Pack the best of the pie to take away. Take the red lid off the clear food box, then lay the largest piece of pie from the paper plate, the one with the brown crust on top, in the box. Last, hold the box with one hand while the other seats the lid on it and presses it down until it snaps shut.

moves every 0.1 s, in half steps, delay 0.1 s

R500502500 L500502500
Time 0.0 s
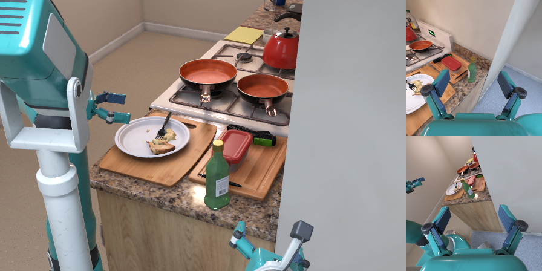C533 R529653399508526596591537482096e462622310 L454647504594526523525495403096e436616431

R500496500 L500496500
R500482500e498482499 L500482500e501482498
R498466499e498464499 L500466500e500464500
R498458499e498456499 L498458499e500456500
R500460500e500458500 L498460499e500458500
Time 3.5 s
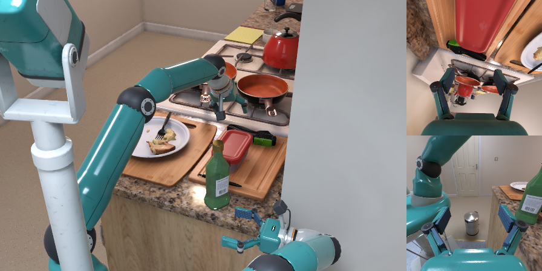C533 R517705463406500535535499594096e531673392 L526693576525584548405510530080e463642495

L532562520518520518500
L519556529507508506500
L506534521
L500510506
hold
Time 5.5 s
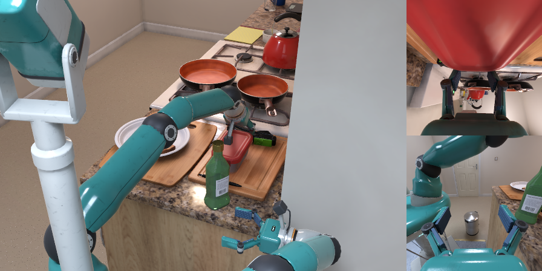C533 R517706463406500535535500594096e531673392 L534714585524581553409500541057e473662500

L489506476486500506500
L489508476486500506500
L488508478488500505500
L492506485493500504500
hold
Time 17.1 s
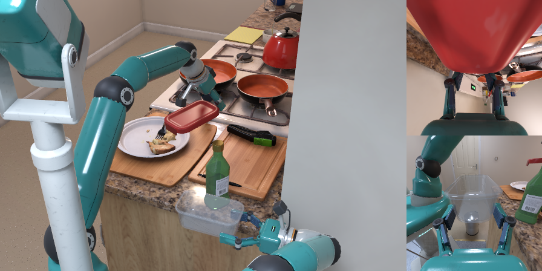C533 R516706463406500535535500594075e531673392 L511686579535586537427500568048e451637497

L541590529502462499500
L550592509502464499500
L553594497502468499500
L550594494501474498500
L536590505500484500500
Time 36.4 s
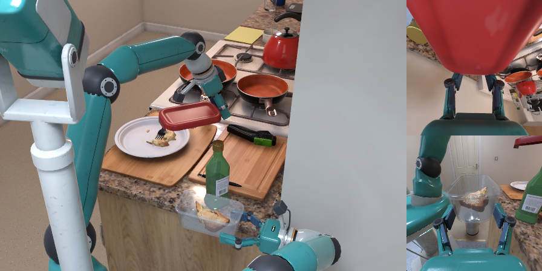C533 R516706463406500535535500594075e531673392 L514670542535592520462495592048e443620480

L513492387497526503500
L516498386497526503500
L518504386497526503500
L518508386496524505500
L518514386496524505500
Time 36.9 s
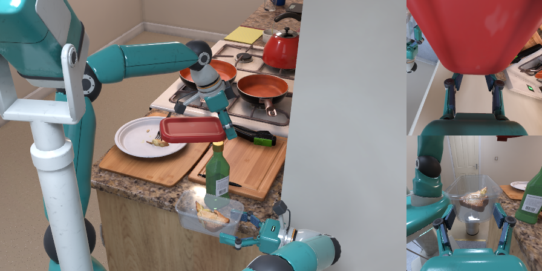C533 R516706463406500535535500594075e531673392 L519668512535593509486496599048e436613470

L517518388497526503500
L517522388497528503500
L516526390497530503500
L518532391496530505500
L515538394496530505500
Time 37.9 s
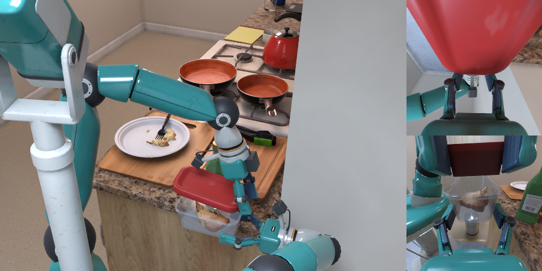C533 R516706462406500535535500594075e531673392 L528687458528595490535500594048e444611463

L498534501500500500500
L491518503
L486506504
L489504503498500491500
L493504502495500482500
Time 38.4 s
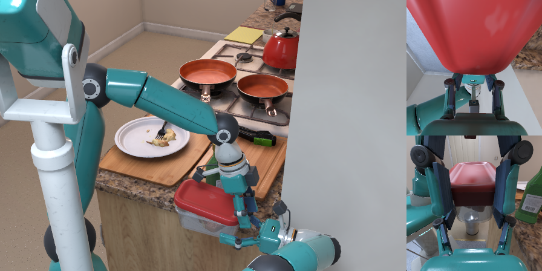C533 R516706463406501535535500594075e530673392 L527693459529595489535500594048e443611464

L496502501492500479500
L498502499493500481500
L500502500497500489500
hold
hold
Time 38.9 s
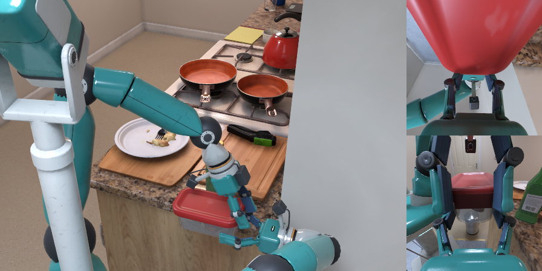C533 R516706463406501535535500594075e531673392 L527693459542589484535500594048e437611465

hold
L498502499500500500512
hold
hold
hold
hold
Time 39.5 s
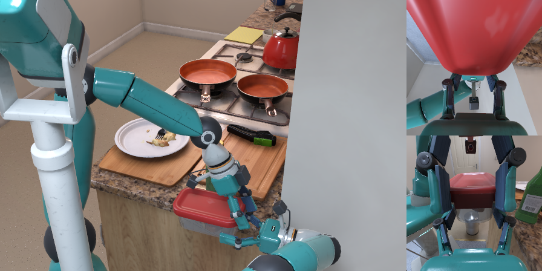C533 R516706463406500535535500594075e531673392 L527694459542589484535500594060e438611465

hold
L500496500
L498474499
L493452502
L470458508499500498500
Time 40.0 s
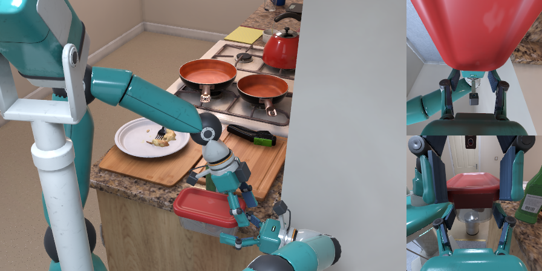C533 R517706463406500535535500594075e531673392 L527690459542589484535500594060e436611464

L451480517
L451502517499500498500
L465518512
L484526506
L495526503
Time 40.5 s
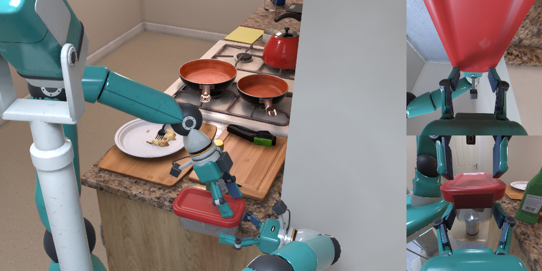C533 R516706463406501535535500594075e531673392 L517688462544588484535500594060e425610463

L498526499
L498530499
L499536498
L501540498
L499536498
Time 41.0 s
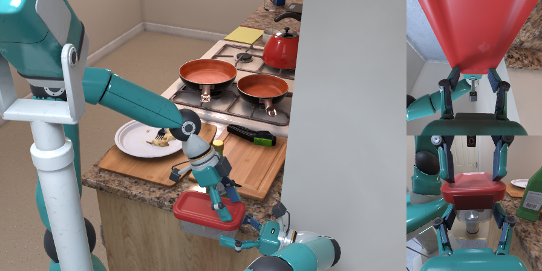C533 R517708462406502535535500594075e531675392 L517691463545588483535501594062e427610463

L499528498
L497508497
L499488498
L506476495
L517472491
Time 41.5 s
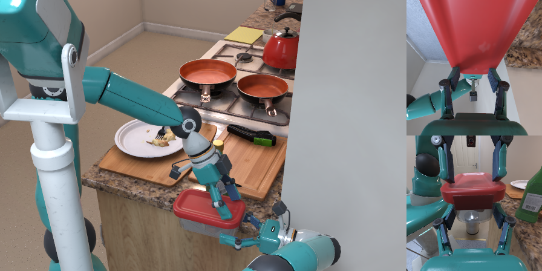C533 R516705463406500535535500594075e531673392 L517688462544588483535500594060e426610463

L538480484
L552492480
L538498484
L512500493501500498500
hold
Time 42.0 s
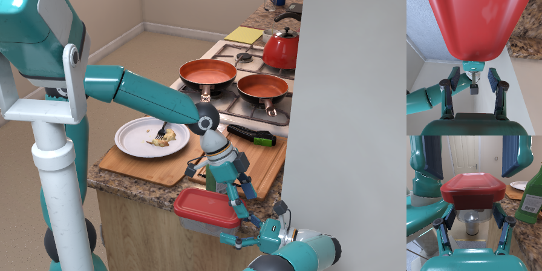C533 R517706463406500535535500594075e531673392 L526685459544588484535500594060e433610464

hold
L500518500499500498500
L502534499
L501540498499500498500
L498536499
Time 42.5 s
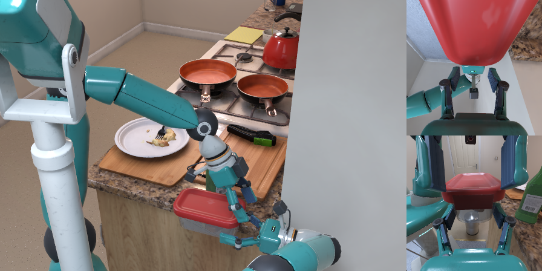C533 R517706463406501535535500594075e531673392 L526690459545587483535500594060e434610464

L498522499
L498508499
hold
L498500499500500500460
L498500499500500500460
L498500499500500500460
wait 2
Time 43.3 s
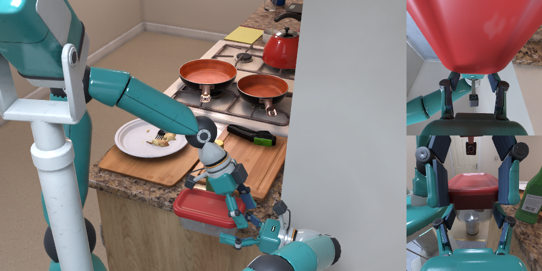C533 R516706463406500535535500594075e531673392 L526693459545587483535500594060e435611465

hold
L500502500500500500460
L498504499500500500460
L498504499500500500490
L498504499500500500490
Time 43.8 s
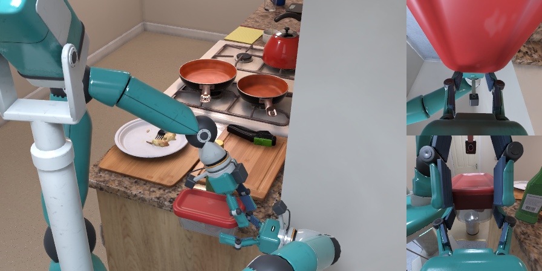C533 R516706463406501535535500594075e531673392 L526692459546587483535500594049e435611465

L498502499500500500490
L500500500
L500498500
L500498500
hold
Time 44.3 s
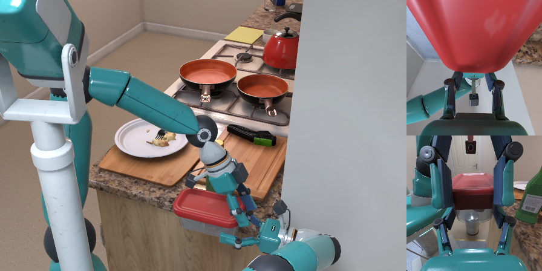C533 R516706463406501535535500594075e531673392 L527692459545587483535500594048e435611465

hold
hold
hold
R498502499500500500519
hold
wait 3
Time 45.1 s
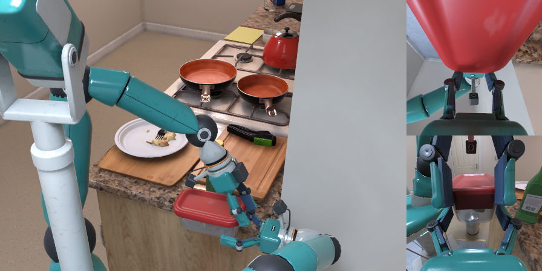C533 R516706463406501535535500594095e531673392 L527692459546587483535500594048e435611465

hold
L496494499
L494482500
L489464503
L484450506
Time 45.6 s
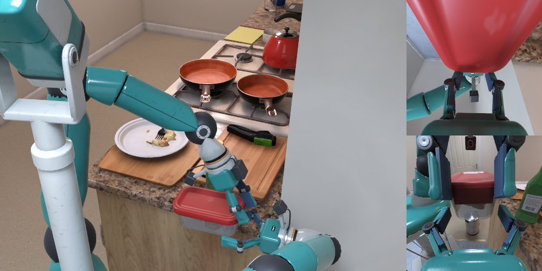C533 R516706463406500535535500594095e531673392 L526688459546587483535500594048e432610464

L484456504
L491478502
hold
hold
hold
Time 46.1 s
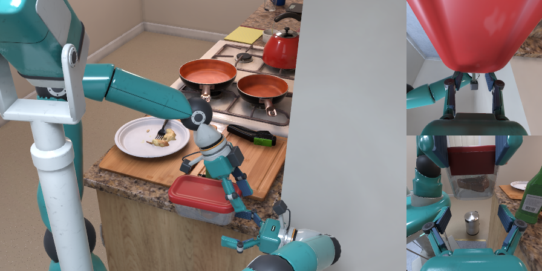C533 R517706463406500535535500594095e531673392 L524682460546587483535500594048e429610463

hold
L478488533501484502500
L458474569501468502500
L448466589502462501500
L449468593502462501500
L454472597501464502500
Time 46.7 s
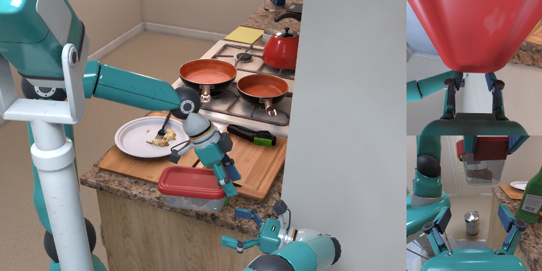C533 R516705463406501535535500594095e531673392 L516676475548587493513500599048e419610461

L457478600501466502500
L458482604499470502500
L459486607499472502500
L465490609501474502500
L469494610502476501500
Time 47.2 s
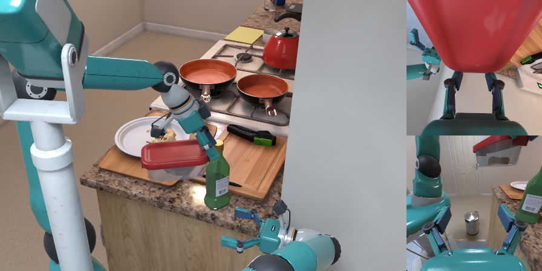C533 R516706463406501535535500594094e531673392 L505671502548588506485501599048e418610460

L473498611502478501500
L475500611501478502500
L479504611501478502500
L483508612502480501500
L485512612502480501500
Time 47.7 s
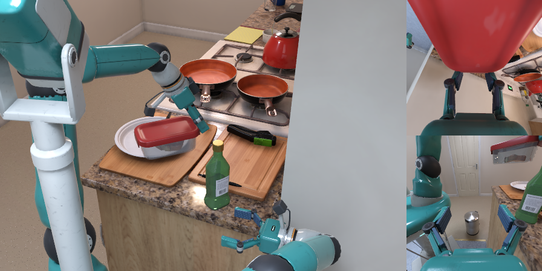C533 R516706463406501535535500594095e531673392 L498670532545588516465501594048e426613470

L489514614502480501500
L498518612502480501500
L504524610500478500500
L511532608500476500500
L520538606502474501500
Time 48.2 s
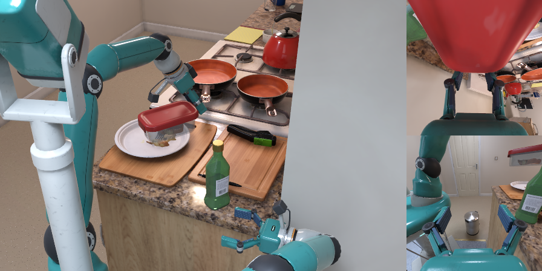C533 R516706463406501535535500594095e531673392 L497675562541588524448501586048e438625488

L534546596501470502500
L549554581502466501500
L564560557502462501500
L572560532502460501500
L580560505502460501500
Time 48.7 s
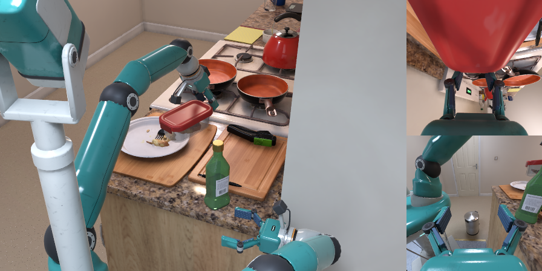C533 R516706463406501535535500594095e531673392 L507687582533588534428500569048e453642500

L581560487500462500500
L574564483500468500500
L559570484500474500500
L535570494500484500500
L512562502
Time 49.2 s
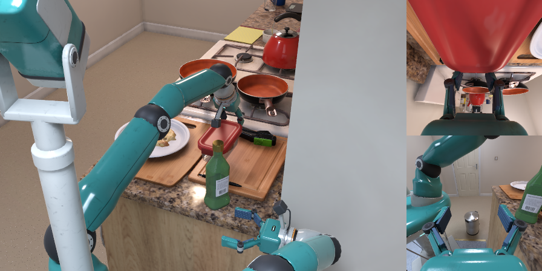C533 R517706463406500535535500594095e531673392 L528706581519588543409500541048e472659500

L499548502
L496534499498502499522
L499516498
hold
hold
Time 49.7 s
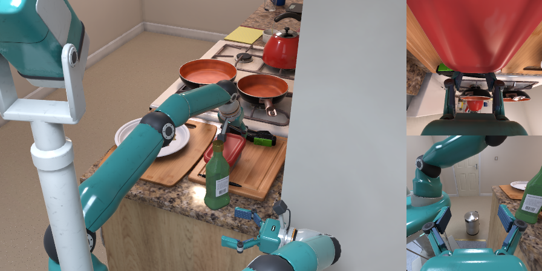C533 R516706463406501535535500594095e531673392 L528715582519588543409500540048e472662501

hold
hold
hold
hold
hold
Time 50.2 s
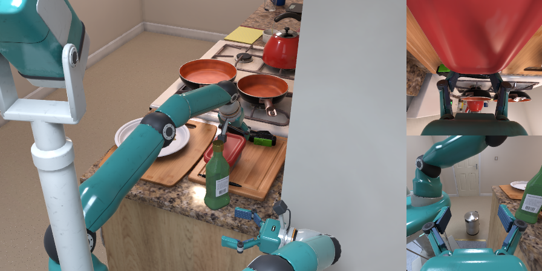C533 R516706463406500535535500594095e531673392 L529715582519588543409500541070e472662501

hold
L492462491501500498526
L487424481
L480406471
L474416463
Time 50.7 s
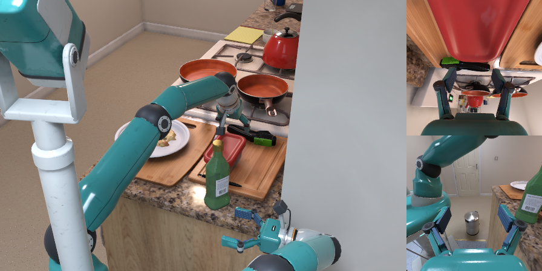C533 R516706463406500535535500594095e531673392 L527705579520588543409501541078e469655500

L467422463
L469428465
L480454477
L492486491
L498504499
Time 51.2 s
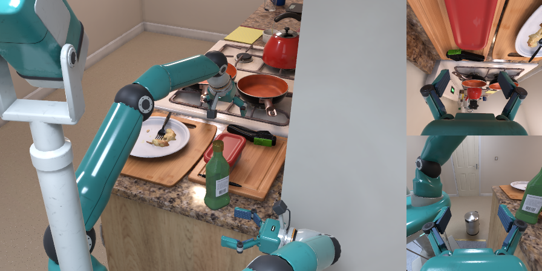C533 R516705462406500535535500594095e531673392 L520687571520588543409501541096e461638493

hold
hold
hold
hold
hold
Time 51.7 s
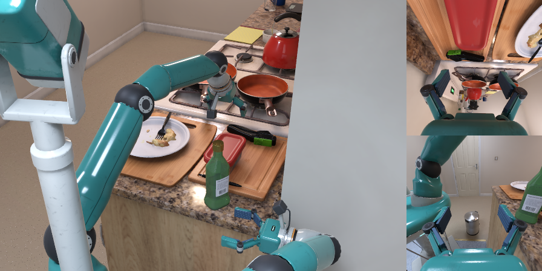C533 R516706463406501535535500594095e531673392 L521688572520588543409501541096e461638493

hold
hold
hold
hold
hold
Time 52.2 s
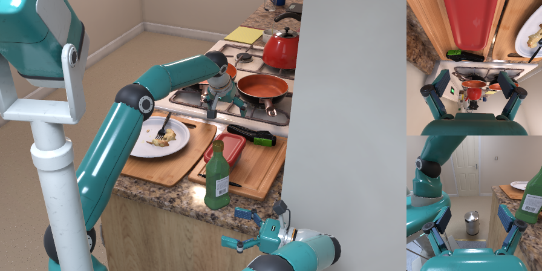C533 R516706463406500535535500594095e531673392 L521688572520588543409501541096e461638493

hold
hold
hold
hold
hold
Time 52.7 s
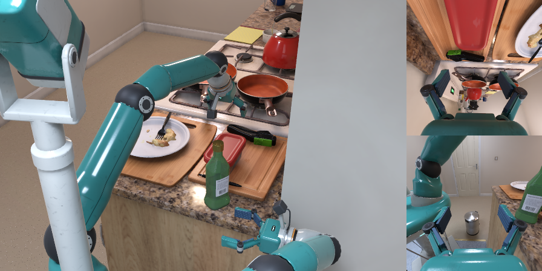C533 R516706463406500535535500594095e531673392 L521688572520588543409501541096e461638493

done
